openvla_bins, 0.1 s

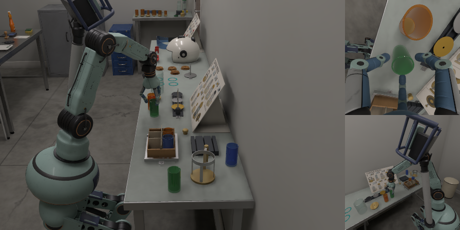R -104 -80 1918, 9 85 52, 100 -6 -8, 63, tips 0 -40 146, 34 20 146, -34 20 146. Base. Camera 878, -1 -89 -45

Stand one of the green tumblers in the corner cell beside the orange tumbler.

128 128 128 128 128 128 115 128 128 128 128 128 128 128 128 128 128 128 128
